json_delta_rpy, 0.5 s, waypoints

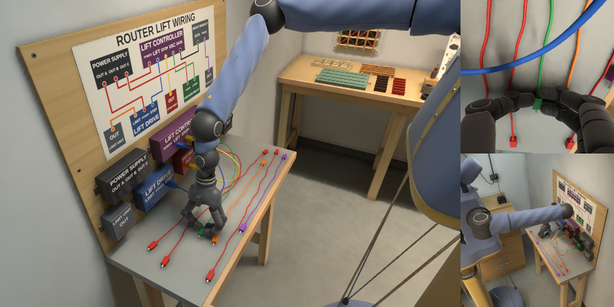R 677 137 6, -1 21 -98, -100 -4 0, 6, tips 0 -15 159, 15 11 159, -15 16 160. Base. Camera 335 681 768, 33 -74 -58, -91 -40 0

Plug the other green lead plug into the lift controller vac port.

{"arm": {"position": {"x": -0.2, "y": -0.3, "z": -1.2}, "rotation": {"roll": -0.1, "pitch": -0.3, "yaw": 0.6}, "grip": 0.00, "thumb": {"thumb_x": 0.0, "thumb_y": 23.8, "thumb_z": -18.3}, "index": {"index_x": 0.0, "index_y": -18.9, "index_z": -11.5}, "middle": {"middle_x": 0.0, "middle_y": -21.6, "middle_z": -12.4}}, "base": {"forward": -0.3, "left": 0.0, "turn_left": 0.0}}
